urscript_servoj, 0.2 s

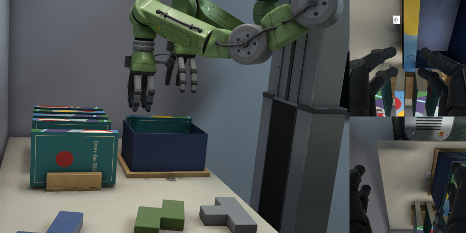R joints -4 -66 47 132 119 149 31, 199 -190 206, 0 0 -100, -4 100 0, 126, tips 18 -74 147, 18 74 147, -18 74 147, -18 -74 147. L joints -44 -22 65 65 128 137 82, 352 -66 160, -1 0 -100, 0 100 0, 35, tips 18 25 146, 18 -25 146, -18 -25 146, -18 25 146. Torso joints 823. Camera 617 1116 372, -29 -94 -19, -96 28 9
servoj([-0.0663, -1.1524, 0.8147, 2.3115, 2.0787, 2.5989, 0.5390]) # right
rq_move(0) # right
set_thumb([0.018, -0.074, 0.147]) # right
set_index([0.018, 0.074, 0.147]) # right
set_middle([-0.018, 0.074, 0.147]) # right
set_ring([-0.018, -0.074, 0.147]) # right
servoj([-0.7631, -0.3890, 1.1350, 1.1286, 2.2417, 2.3954, 1.4248]) # left
rq_move(185) # left
set_thumb([0.018, 0.025, 0.146]) # left
set_index([0.018, -0.025, 0.146]) # left
set_middle([-0.018, -0.025, 0.146]) # left
set_ring([-0.018, 0.025, 0.146]) # left
set_torso([0.823])

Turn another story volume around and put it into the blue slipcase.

servoj([-0.6980, -0.2185, 1.0658, 1.0101, 2.2611, 2.3550, 1.3858]) # left
rq_move(183) # left
set_index([0.018, -0.026, 0.146]) # left
set_middle([-0.018, -0.026, 0.146]) # left
set_ring([-0.018, 0.026, 0.146]) # left
